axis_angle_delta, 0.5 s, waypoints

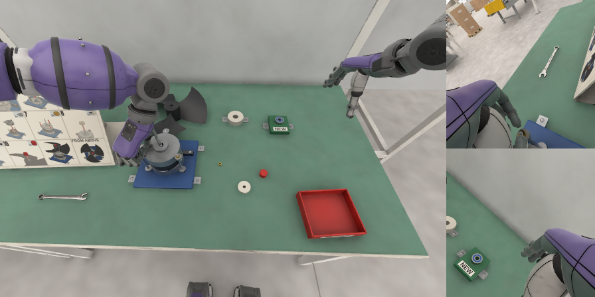R 527 -265 209, 0 0 -100, 97 23 0, 96, tips 15 -12 123, 21 106 124, 4 106 125, -13 107 122. L 379 257 90, 7 1 -100, 84 -53 5, 6, tips 17 -32 106, 18 -62 108, 6 -43 74, -10 -40 66. Base. Head 4 55. Camera 115 5 537, 57 4 -82, 8 -100 0

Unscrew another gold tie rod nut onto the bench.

right position: 0.0 0.0 0.0; rotation: -0.73 -0.48 -0.49 0.6; thumb: 0.0 0.0 0.0; index: 0.0 0.0 0.0; middle: 0.0 0.0 0.0; ring: 0.0 0.0 0.0
left position: 0.0 0.0 0.0; rotation: 0.42 0.06 0.91 0.3; gripper: 0.0; thumb: 0.0 -0.3 0.0; index: 0.1 0.7 0.0; middle: -0.1 0.0 -0.2; ring: -0.1 0.0 -0.1
base: 0.0 0.0 0.0
